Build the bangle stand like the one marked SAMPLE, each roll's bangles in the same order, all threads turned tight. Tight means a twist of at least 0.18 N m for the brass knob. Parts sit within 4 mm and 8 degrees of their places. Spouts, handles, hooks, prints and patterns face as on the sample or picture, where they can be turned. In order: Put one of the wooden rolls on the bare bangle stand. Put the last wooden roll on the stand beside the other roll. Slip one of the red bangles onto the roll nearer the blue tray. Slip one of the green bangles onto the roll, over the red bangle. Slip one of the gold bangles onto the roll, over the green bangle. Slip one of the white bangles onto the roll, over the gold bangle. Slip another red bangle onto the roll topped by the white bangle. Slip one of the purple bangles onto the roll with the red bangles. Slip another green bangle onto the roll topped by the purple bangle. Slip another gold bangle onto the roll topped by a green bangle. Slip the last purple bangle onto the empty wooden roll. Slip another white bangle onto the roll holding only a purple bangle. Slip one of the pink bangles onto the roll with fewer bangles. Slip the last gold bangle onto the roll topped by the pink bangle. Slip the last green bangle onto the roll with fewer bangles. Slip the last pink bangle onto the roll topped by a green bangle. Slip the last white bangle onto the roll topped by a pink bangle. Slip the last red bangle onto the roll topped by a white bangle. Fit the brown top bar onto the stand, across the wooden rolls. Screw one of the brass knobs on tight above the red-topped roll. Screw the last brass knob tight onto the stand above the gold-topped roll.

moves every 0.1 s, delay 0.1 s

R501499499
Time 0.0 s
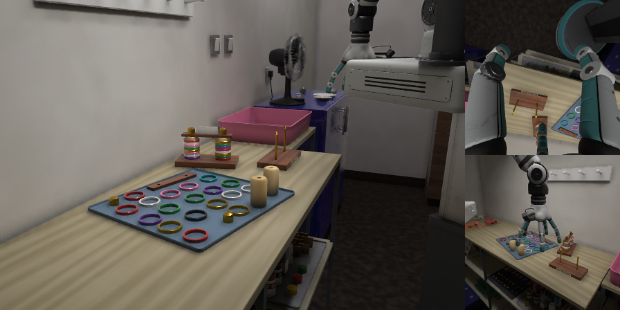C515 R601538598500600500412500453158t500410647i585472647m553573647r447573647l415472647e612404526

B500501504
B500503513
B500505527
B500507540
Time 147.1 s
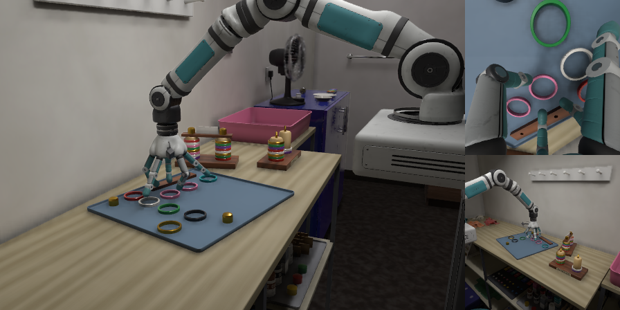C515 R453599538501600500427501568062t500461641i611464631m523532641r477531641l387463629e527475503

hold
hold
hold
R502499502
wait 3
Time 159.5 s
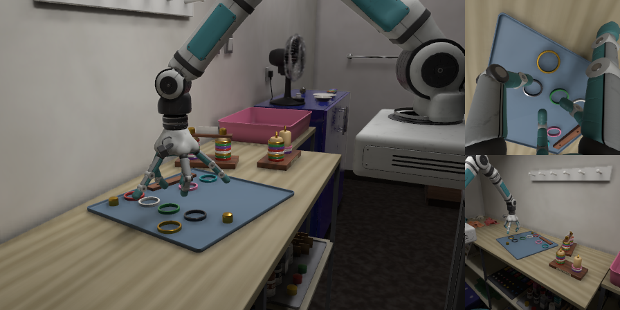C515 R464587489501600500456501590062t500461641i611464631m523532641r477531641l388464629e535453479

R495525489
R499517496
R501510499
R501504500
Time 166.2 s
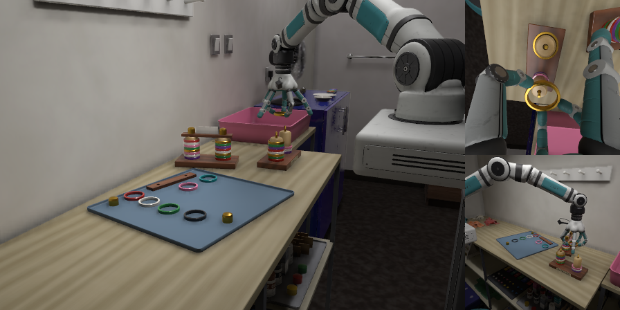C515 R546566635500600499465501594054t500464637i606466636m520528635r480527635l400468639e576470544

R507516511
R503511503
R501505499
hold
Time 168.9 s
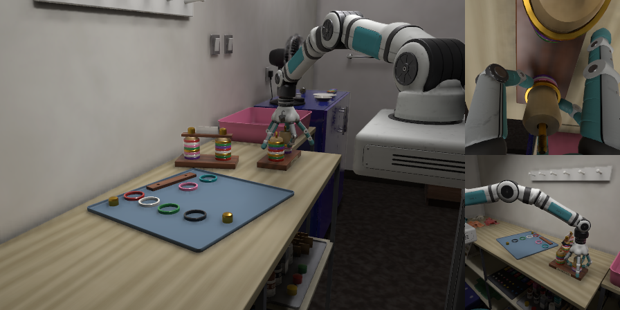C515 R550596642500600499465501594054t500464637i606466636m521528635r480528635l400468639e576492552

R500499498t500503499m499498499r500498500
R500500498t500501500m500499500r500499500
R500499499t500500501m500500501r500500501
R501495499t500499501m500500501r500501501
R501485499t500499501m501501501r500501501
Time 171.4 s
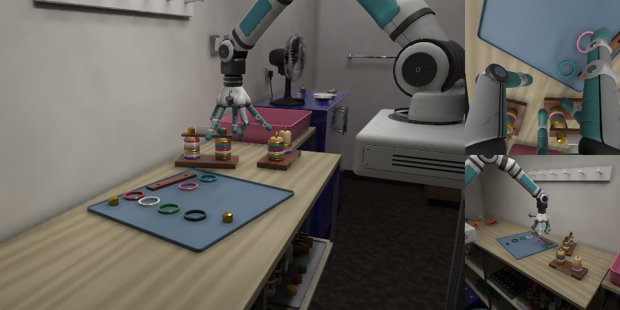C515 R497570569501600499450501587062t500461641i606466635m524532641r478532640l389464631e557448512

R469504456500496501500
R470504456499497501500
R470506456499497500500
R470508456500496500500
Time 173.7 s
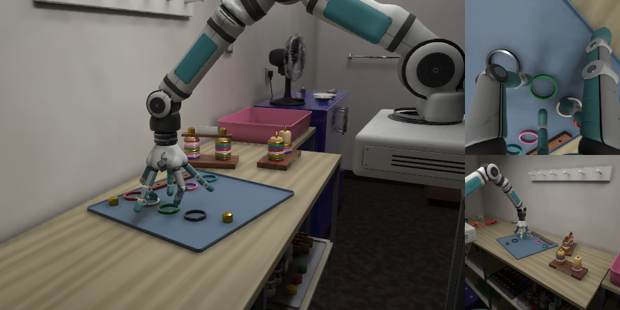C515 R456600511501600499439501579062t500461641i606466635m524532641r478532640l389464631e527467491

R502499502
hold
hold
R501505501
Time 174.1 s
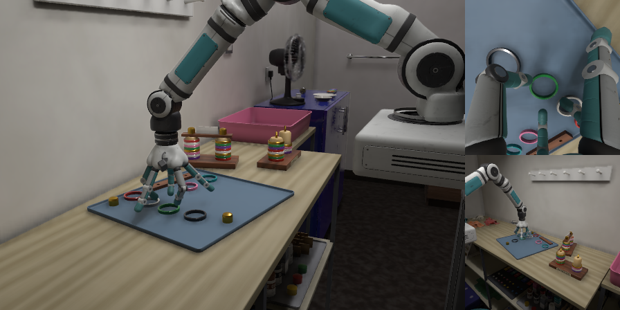C515 R456600511501600499439501579062t500461641i606466635m524532641r478532640l389464631e527467491

R500510501
R501512501
R501511501
R501510500
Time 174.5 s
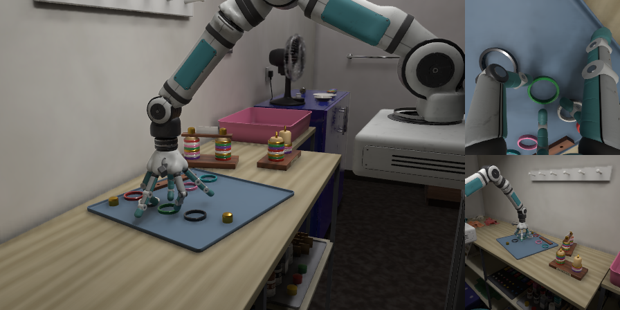C515 R456604511501600499439501579062t500461641i606466635m524532641r478532640l389464631e526469491

R501508500
R501504500
hold
hold
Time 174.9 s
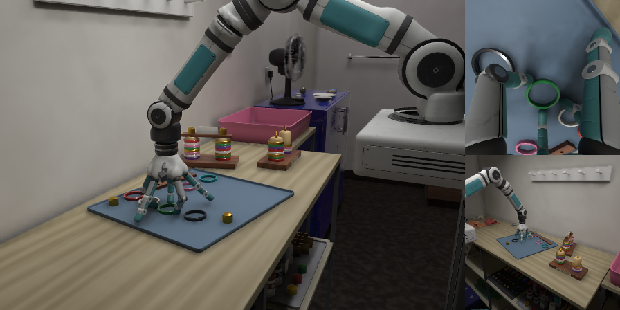C515 R455606511500600499439501579062t500461641i606466635m523531640r478531640l389464631e524471492

R502504500t500504496i507498494m498497496r502497496l498499498
R502505500t500507492m496494492r504494492
R502506500t500511493m496495494r503496494
R502504501t500505498m499500500r500500501
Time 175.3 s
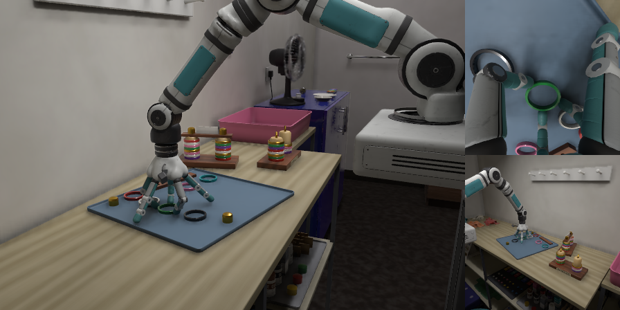C515 R456608511501600499439501579054t500464636i611464631m521528635r480528635l389464631e524472492

Rt500501503i499500500m499498501r501499501l500500499
Ri496501503r501498501l502501502
R501499501i495501504l503501503
R501494501t500504500i494502505m498497498r502497498l503501502
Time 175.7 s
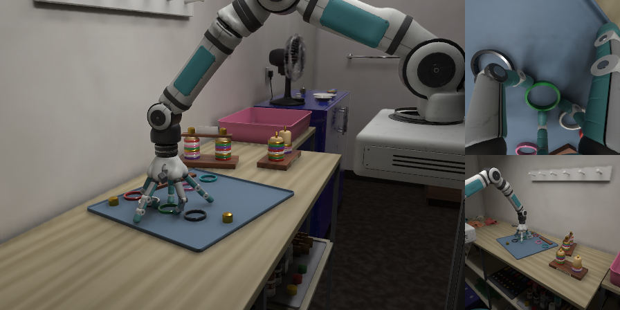C515 R456607511501600498439502579055t500463637i610464632m521528636r480528636l391465633e524472492

R502484502
R503472502t500505497i494502505r502498498l502500501
R507460508t500504497i494502504l505501503
R512453516l506502504
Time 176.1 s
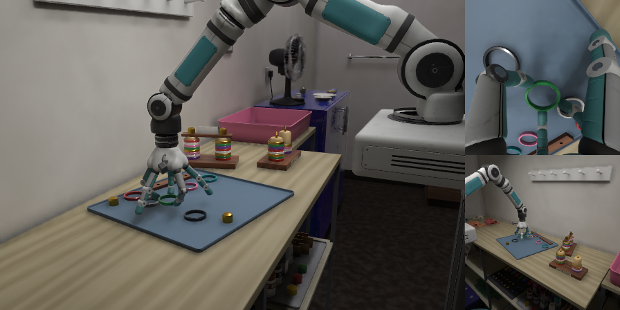C515 R456599512501600499439501579054t500464638i603466637m521528636r480528635l395466635e526468491

R518455525500501500500
R524462532500502500500
R527469537500503499500
R529473540500503499500
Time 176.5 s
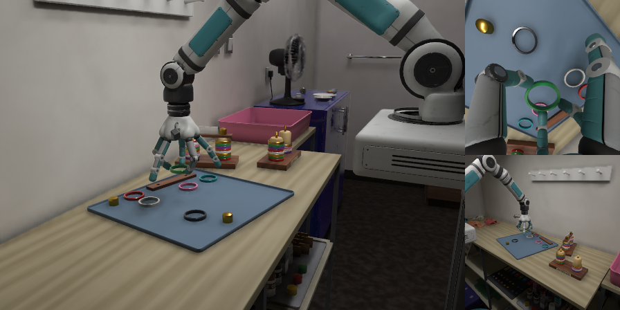C515 R464581523500600499440501580054t500464637i600468639m521528636r480528635l400468639e537455494

R530478542500503500500
R531481543500504500500
R532484543501504499500
R532486544501503500500
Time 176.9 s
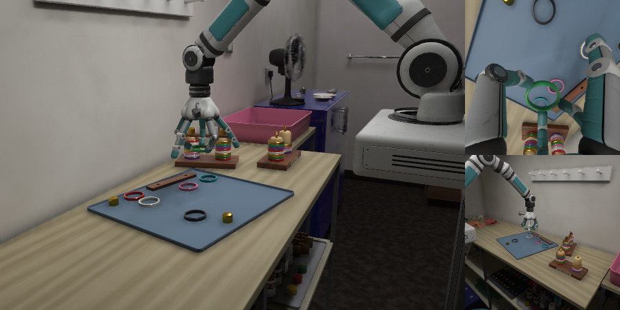C515 R477572541500600499445501583054t500464637i600468639m521528636r480528635l400468639e546449500

R532489544500503500500
R533490544500503500500
R533491544500503499500
R532492544500504499500
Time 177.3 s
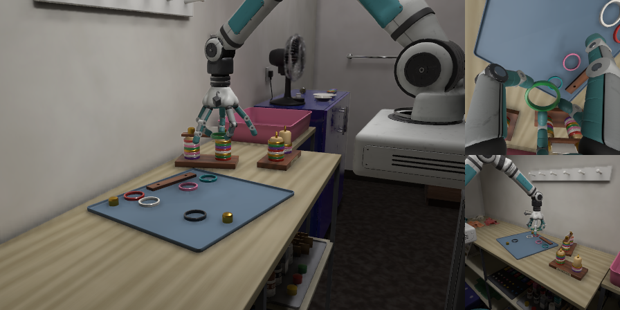C515 R491568560500600499448501586054t500464637i600468639m521528636r480528635l400468639e554446506

R532493545501504500500
R532494545501503500500
R533495544500503500500
R533495544500504500500
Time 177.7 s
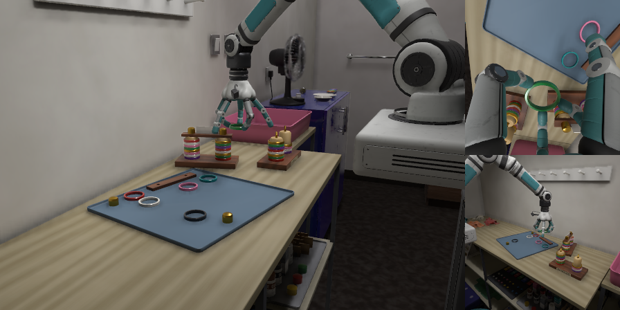C515 R505565580500600499453501588054t500464637i600468639m521528636r480528635l400468639e560447514

R533496545501504500500
R532496544501503499500
R532497544500503499500
R532498544500503500500
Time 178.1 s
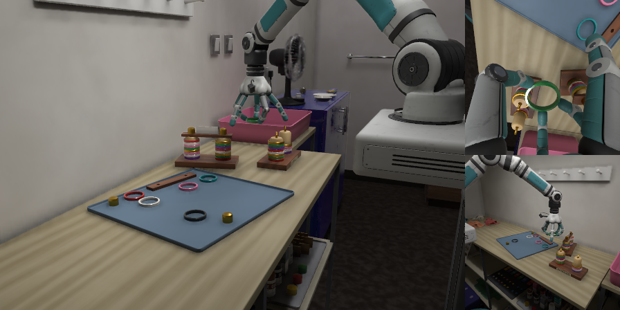C515 R519564599501600499457501590054t500464637i600468639m521528636r480528635l400468639e565451523

R533498544501503500500
R533498544501504500500
R532499544501504500500
R532501544501503500500t500504498m499498499r501498499
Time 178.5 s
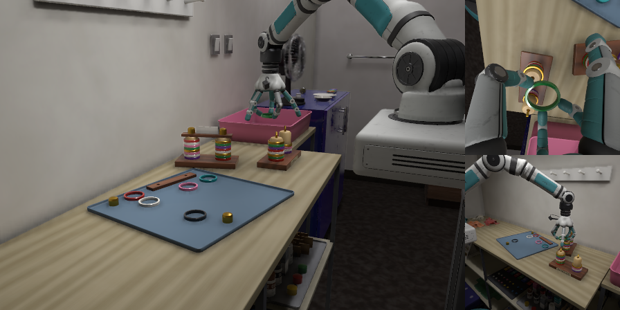C515 R533563619500600499462501593054t500464637i600468639m521528636r480528635l400468639e570458533

R532504543
R531508541500501500500
R524514533
R517519523501501500500
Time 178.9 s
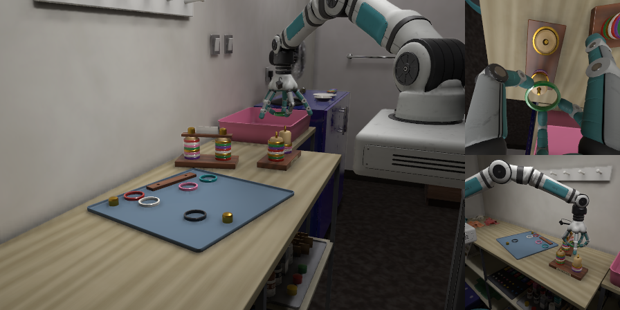C515 R547566637500600498465502594055t500464636i600468639m521529636r480528635l400468639e575471544

R509517510
R503512502
R500505499
hold
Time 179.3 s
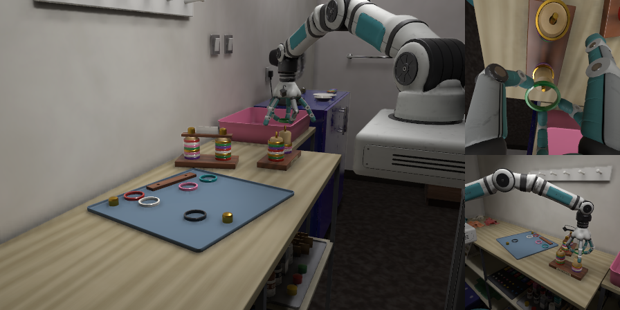C515 R550573642500600499465501594055t500464636i600468639m521529636r480528635l400468639e577480549

hold
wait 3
R499499497
hold
R500498497
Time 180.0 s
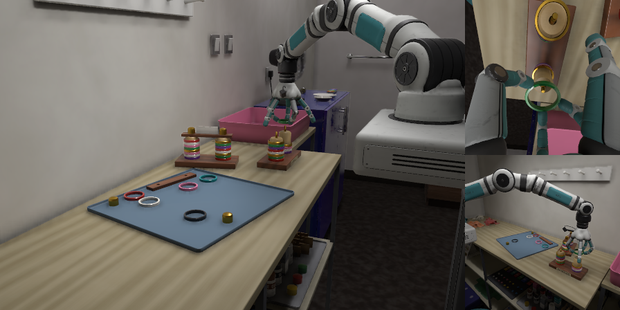C515 R550574641500600499465501594055t500464636i600468639m521529636r480528635l400468639e577480549

hold
hold
hold
R500499499
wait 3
R501508499
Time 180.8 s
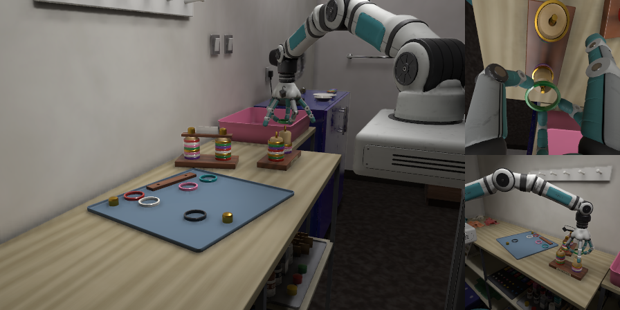C515 R550574641500600499465501594055t500464636i600468639m521529636r480528635l400468639e577480548

R501517499
R500525499
R500528499
R500529499
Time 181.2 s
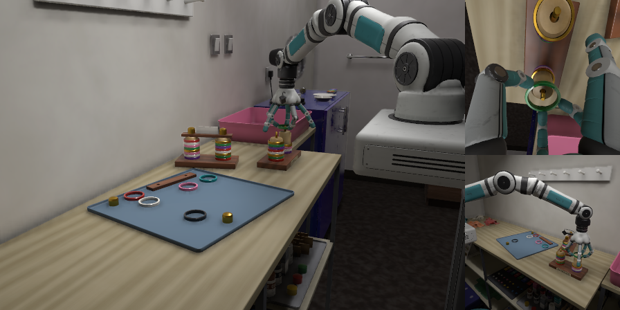C515 R550580641500600499465501594055t500464636i600468639m521529636r480528635l400468639e576483550

R501525499
R501518499
R501511498
R500504499
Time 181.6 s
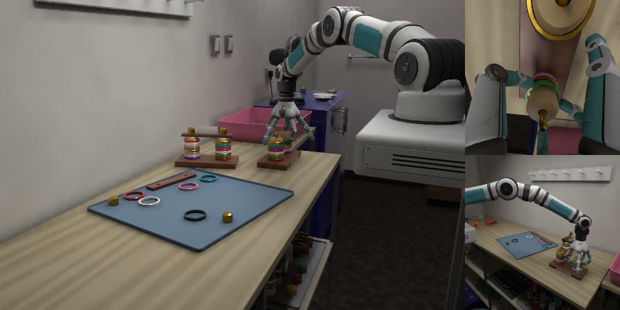C515 R550592642500600499465501594055t500464636i600468639m521529636r480528635l400468639e576490552

hold
hold
hold
R501500498t500502500m499499500r501499500
Rt500501500m500499500r500499500
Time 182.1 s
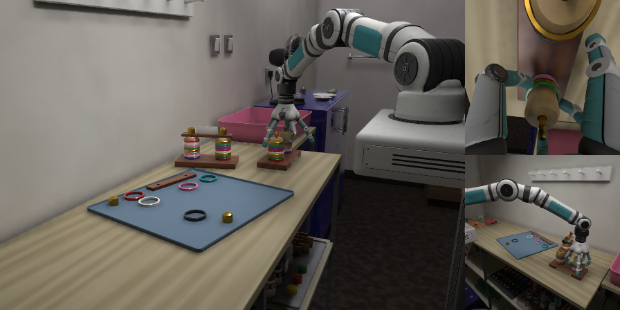C515 R550593642500600499465501594055t500464636i600468639m521529636r480528635l400468639e576490552

Rt500499501m500500501r500500501
R500495499t500499501m501501501r499501501
R500486499t500499502m501501502r499501502
R500474498t500499502m501502502r499502502
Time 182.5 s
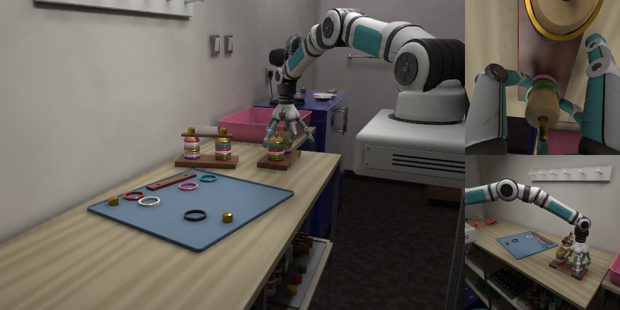C515 R550593641500600499465501594057t500463638i600468639m522529637r479529636l400468639e576490552

R498461496t500498503i502499498m502502504r498503504l498499499
R493454491t500499502i508498495m501501503r499502503l493498495
R482460480500499500500i510497493l491497493
R472471469500498500500i508497494l491497493
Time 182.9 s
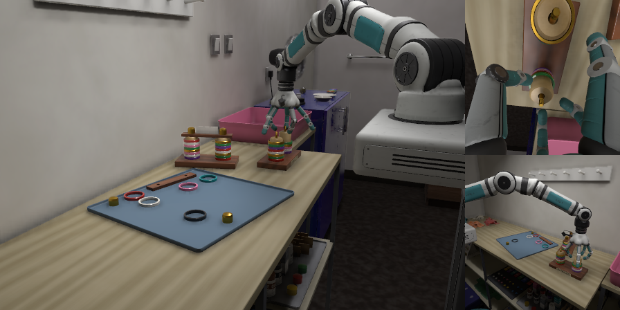C515 R548578640500600499465501594063t500461641i603467637m524532641r477532640l397467637e576481549

R466482463500497500500i505498495l494498495
R465488461499496500500i504499497l496499497
R464493460499496500500
R464496460500495500500
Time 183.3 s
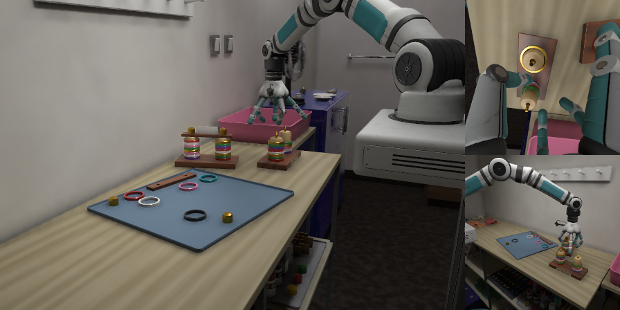C515 R534570626500600499461501592062t500461641i611464631m523532641r477532641l388464630e570467540

R464498460500495500500
R464498460500495500500
R464499460499495500500
R464500460499496500500
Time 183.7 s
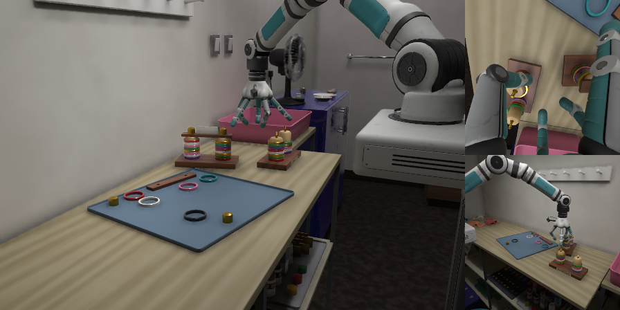C515 R518569609501600500455501589062t500461641i613464629m523532641r477532641l387464629e564460531

R464501461500496500500
R464503461500495501500
R464504461500495501500
R464505461500495500500
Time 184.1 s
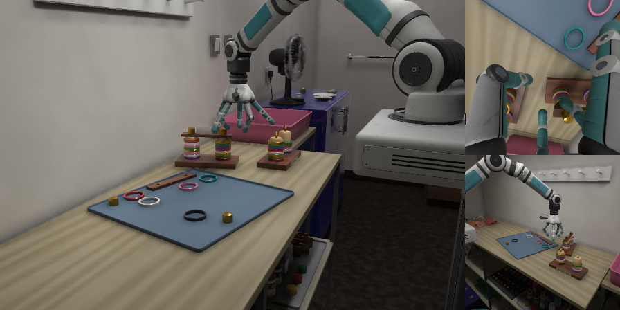C515 R502570592501600500449501586062t500461641i613464629m523532641r477532641l387464629e557457523

R464507461499495500500
R465509461499495500500
R465511462500496501500
R466514463500496501500
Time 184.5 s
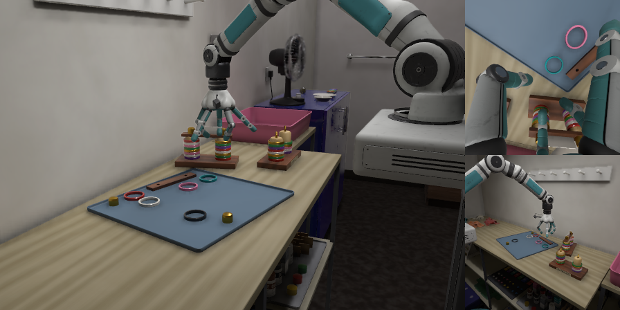C515 R486573576501600499442501582062t500461641i613464629m523532641r477532641l387464629e549457517

R468520464500495500500
R470525467500495500500
R474532472
R480536478499498501500
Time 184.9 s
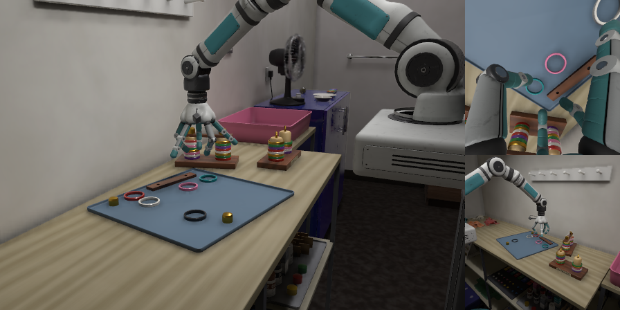C515 R471582560502600500437501578062t500461641i613464629m523532641r477532641l387464629e540463512

R488533487
R496526494
R500518499
R501511500
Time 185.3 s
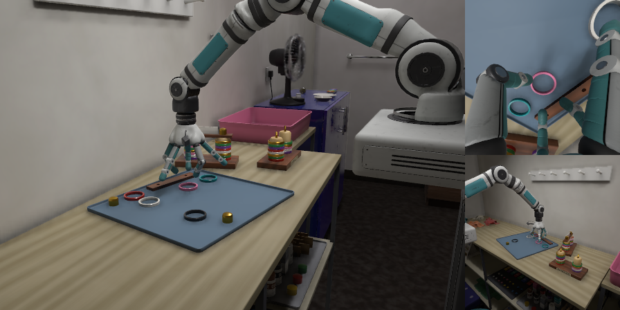C515 R465596554501600499436502577062t500461641i613464629m523532641r477532641l387464629e533472511

hold
R501500500
hold
hold
hold
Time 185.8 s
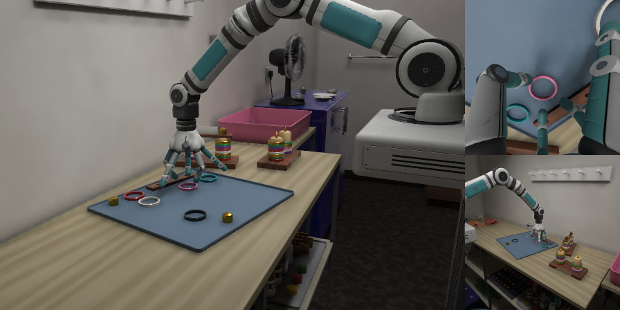C515 R464599554501600499436501577062t500461641i613464629m523532641r477532641l387464629e532474512

hold
R502499502
hold
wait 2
R501505501
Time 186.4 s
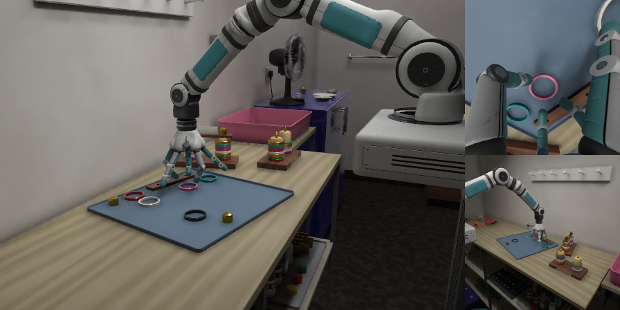C515 R465599554501600499436501577062t500461641i613464629m523532641r477532641l387464629e532474512

R501511502
R502513502
R501511501
R501509500
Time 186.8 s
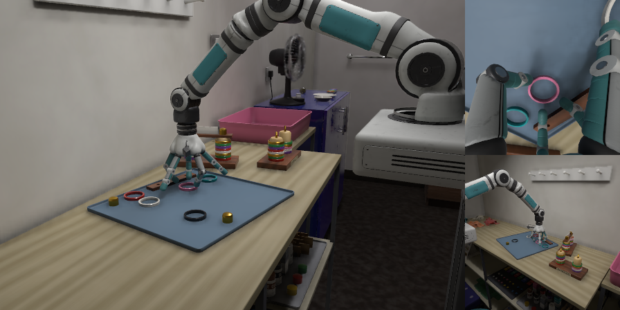C515 R465604555501600499436502577062t500461641i613464629m523532641r477532641l387464629e531476513

R501508499
hold
R501503500
hold
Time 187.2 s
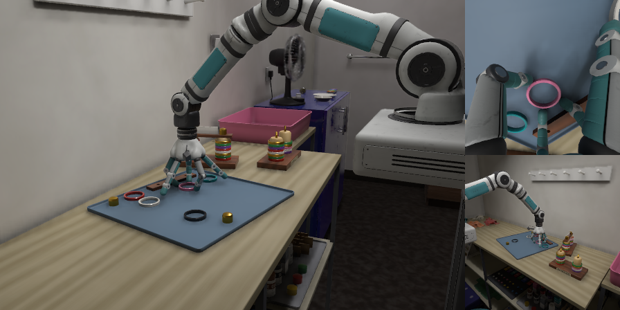C515 R465606555501600499436501577062t500461641i613464629m523531641r477532641l387464629e531478513

hold
R502504499t500504496m498498496r502497496
R502506499t500507491m496495492r504494492
R501506500t500511492m496495494r504495494
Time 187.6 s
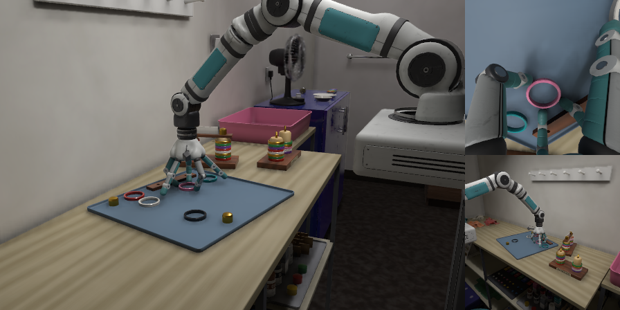C515 R465606555501600499436501577061t500461640i613464629m523531640r478531639l387464629e531479513

R500504501t500507498m500500501r503496496
Rt500501504i499500501m498498501r501499501
Rt500501503i496501504m498497500l503501503
R501500501i495501504l505501504
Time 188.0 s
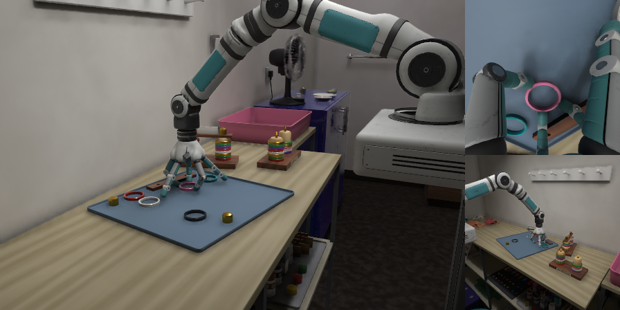C515 R465607554501600499436502577055t500464637i613464630m521529636r480527635l387464629e530479514

R501494501t500503501i495501504l505501504
R501484501t500503500i496501503l504501503
R502472501i495502504l505502504
R507460505t500503498i495502504l506502504
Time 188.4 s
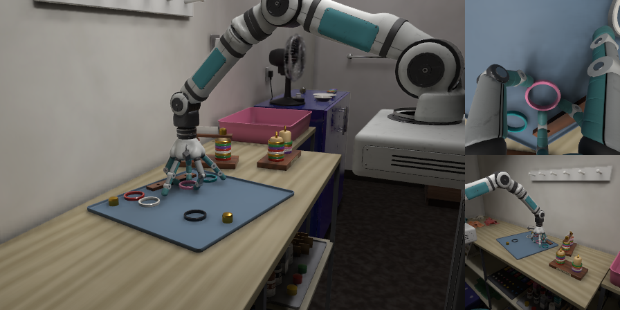C515 R465605555501600499436502577055t500463639i607465634m521529636r480527636l393465634e531477513

R512452511501501500500
R519453519500503500500i497501502l504501503
R525458525500504500500
R530465531500504500500
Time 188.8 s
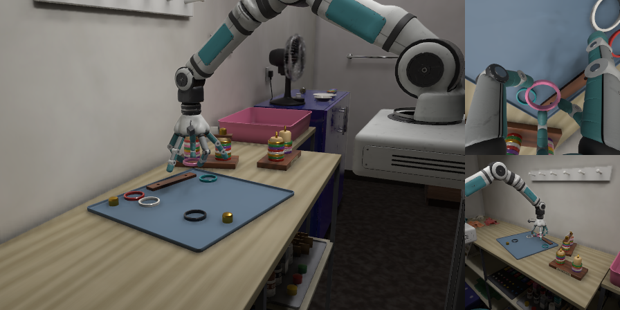C515 R469586559501600500437501578055t500463639i602467638m521529636r480528636l399467638e538465512

R533471533500504500500t500503499i499500501m499497499
R535476536500505500500
R537480537500505499500
R538483538500505499500i501500499r500499500
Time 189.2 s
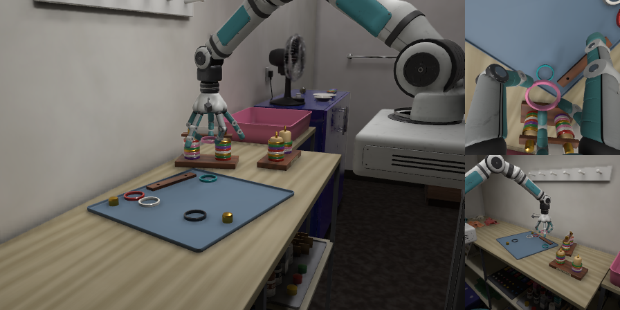C515 R483573573500600500442500582055t500463639i601467639m521528636r480528636l400467640e548457516

R537486538500505500500
R538488538500504500500
R539490538500504500500i499500500m499498500
R538492539500505500500
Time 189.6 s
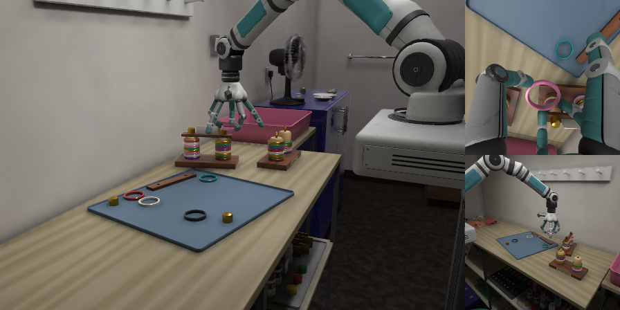C515 R499567590500600499448501586055t500463639i601467639m521528636r480528636l400467640e556455522

R538493539500505499500
R539495539501505499500
R539495539501505500500
R538496538500505500500
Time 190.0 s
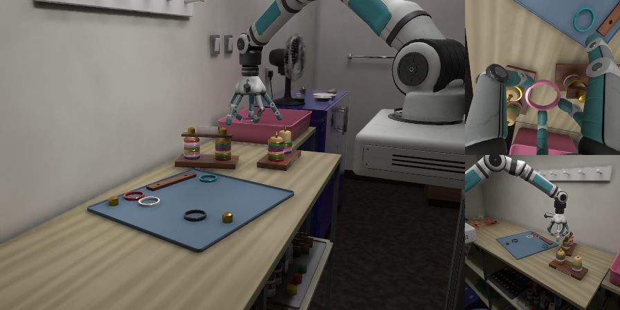C515 R516564607501600499455501589055t500463639i600467639m521529637r480528636l400467640e564458529

R538497538500505500500
R538498539501504500500
R539499539501504500500
R538503538500504500500
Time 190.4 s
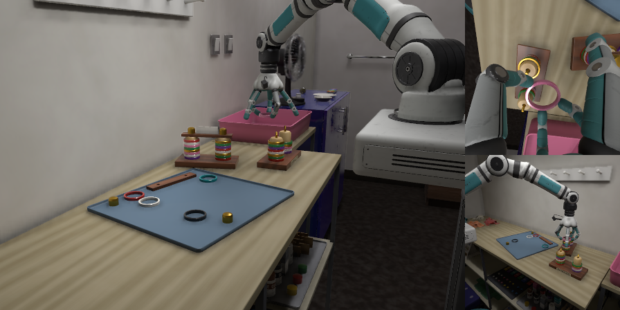C515 R532563624500600499461501592055t500463639i600467639m521529637r480528636l400467640e570464537

R536507535500503499500
R528515527
R519520518501501500500
R510518509
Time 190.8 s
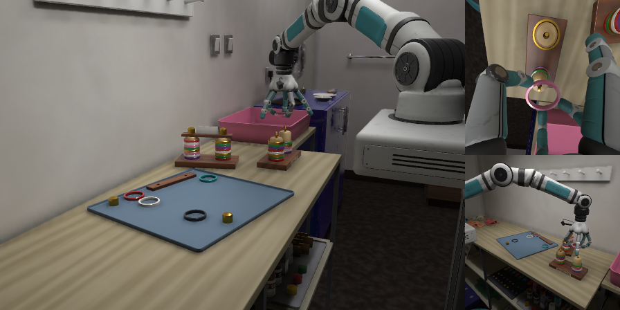C515 R548567639501600498465502594055t500463639i600467639m521529637r480528636l400467640e576476546

R504512502
R500505499
R500501498
hold
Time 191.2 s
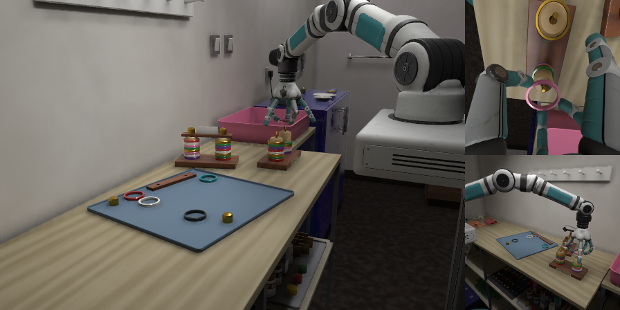C515 R550573642500600499465501594055t500463639i600467639m521529637r480528636l400467640e577480549

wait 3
R499499498
R499499497
hold
hold
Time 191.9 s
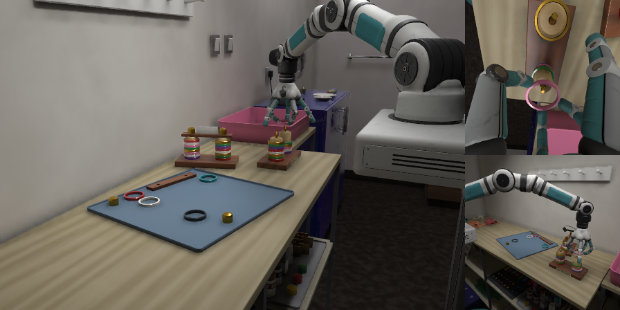C515 R550574641500600499465501594055t500463639i600467639m521529637r480528636l400467640e577480549

hold
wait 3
R501506499
R501515500
R501523500
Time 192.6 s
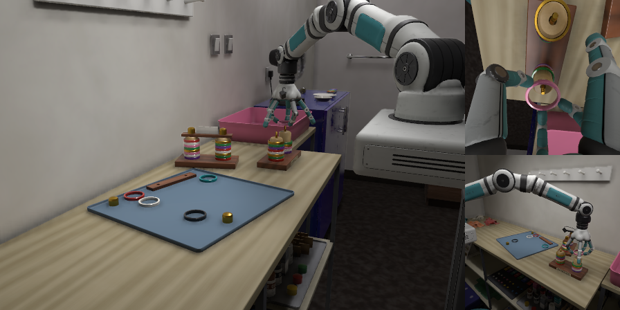C515 R550576641500600499465501594055t500463639i600467639m521529637r480528636l400467640e577480549

R500526500
R500525499
R500521499
R501515498
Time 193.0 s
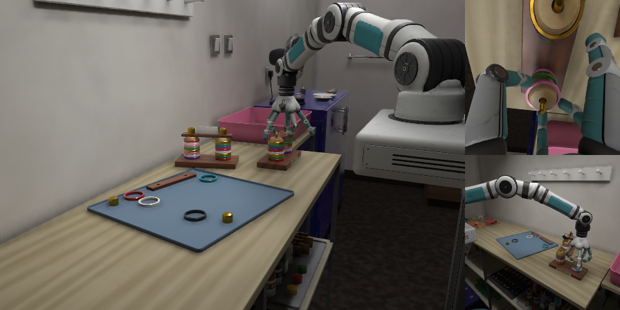C515 R550587642500600499465501594055t500463639i600467639m521529637r480528636l400467640e576487551

R501510498
hold
R500500499
hold
